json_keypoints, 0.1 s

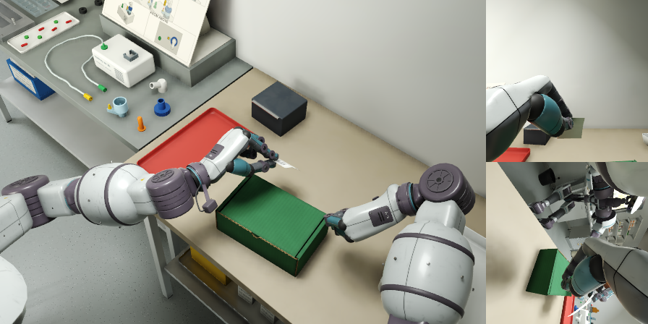R 833 -189 146, 20 67 -72, -96 28 0, 0, tips 21 49 153, 26 65 155, 9 54 86. L 838 9 191, 74 -40 -55, -67 -31 -68, 0, tips 22 -45 153, 26 -61 154, 9 -56 79. Base. Camera 223 -467 1083, 48 44 -76, 67 -74 0
{"right": {"points": [809.7, -269.1, 232.3, 842.9, -192.0, 146.1, 823.7, -186.3, 146.1], "thumb": [21.3, 48.5, 152.8], "index": [25.7, 65.3, 154.9], "middle": [9.0, 54.0, 85.8]}, "left": {"points": [750.1, 56.9, 257.0, 831.6, 5.7, 184.6, 845.0, 11.9, 198.1], "thumb": [21.6, -45.3, 152.8], "index": [25.9, -60.6, 153.8], "middle": [8.9, -55.7, 78.8]}, "base": [0.0, 0.0, 0.000]}

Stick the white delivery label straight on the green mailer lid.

{"right": {"points": [809.5, -269.3, 232.1, 842.8, -192.2, 145.8, 823.6, -186.4, 145.8], "thumb": [21.3, 51.5, 152.4], "index": [25.5, 63.0, 154.1], "middle": [9.0, 54.0, 86.2]}, "left": {"points": [707.9, 19.6, 245.8, 793.4, -29.7, 176.9, 806.1, -23.4, 191.0], "thumb": [23.3, -54.9, 149.8], "index": [26.4, -56.0, 152.3], "middle": [8.8, -56.0, 79.5]}, "base": [-0.1, -0.1, 0.000]}
